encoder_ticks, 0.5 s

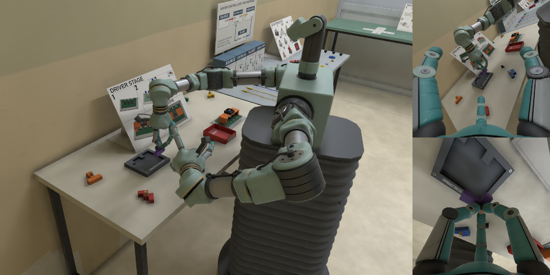R joints 82 -4 -81 63 -140 117 -54, 544 81 86, 0 0 -100, -16 -99 0, 7, tips 0 -11 146, 10 6 146, -10 6 146. L joints 37 106 -64 119 1 62 129, 349 326 267, 42 -91 -7, -91 -42 -1, 142, tips 0 82 147, 71 -41 147, -71 -41 147. Torso joints 328. Base. Camera 42 1198 849, 23 -83 -51, -96 -29 4
2981,2005,1128,2766,451,3374,1430,7,0,-11,146,10,6,146,-10,6,146,2465,3255,1321,3398,2062,2752,3512,142,0,82,147,71,-41,147,-71,-41,147,328,0,0,2048

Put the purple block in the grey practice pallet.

2976,1992,1128,2748,448,3362,1431,0,0,-6,144,2,3,142,-4,2,143,2465,3255,1321,3398,2061,2752,3512,142,0,82,147,71,-41,147,-71,-41,147,328,0,0,2048
